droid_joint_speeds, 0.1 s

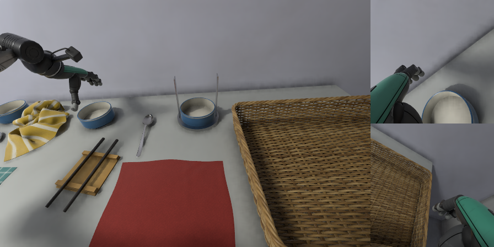R joints 126 100 -67 126 -83 94 -154, 390 -378 243, 0 0 -100, 100 1 0, 96, tips 15 -12 123, 21 106 124, 4 106 125, -13 107 122, -28 104 102. L joints -42 91 67 93 77 -66 24, 548 533 100, 0 0 -100, -95 -30 0, 96, tips 15 36 106, 21 -130 107, 4 -130 108, -13 -131 105, -31 -125 83. Torso joints 144. Base. Head 20 26. Camera 201 32 369, 70 31 -64, 33 -94 -9

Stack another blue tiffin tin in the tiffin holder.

[0.00, 0.00, 0.00, 0.00, 0.00, 0.00, 0.00, 0.00, 0.000, 0.000, 0.000, 0.000, 0.000, 0.000, 0.000, 0.000, 0.000, 0.000, 0.000, 0.000, 0.000, 0.000, 0.000, 0.00, -0.01, -0.01, -0.01, 0.00, 0.02, -0.02, 0.00, 0.000, 0.000, 0.000, 0.000, 0.000, 0.000, 0.000, 0.000, 0.000, 0.000, 0.000, 0.000, 0.000, 0.000, 0.000, 0.000, 0.000, 0.000, 0.00, 0.00, 0.00]
